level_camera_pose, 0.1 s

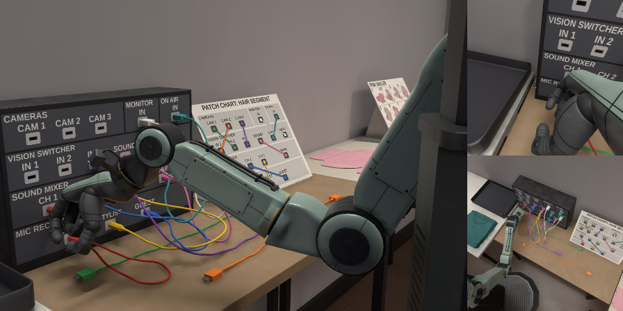R -302 354 805, -35 88 -30, -71 -4 71, 17, tips 22 31 129, 23 82 131, 8 52 89, -13 48 80. Base. Camera 1205, 0 22 98, 100 0 0
R425588451465588470429496571017t500500500i500500500m500500500r500500500 B500500500

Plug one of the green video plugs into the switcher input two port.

R426595453467588467425497566017t501500500
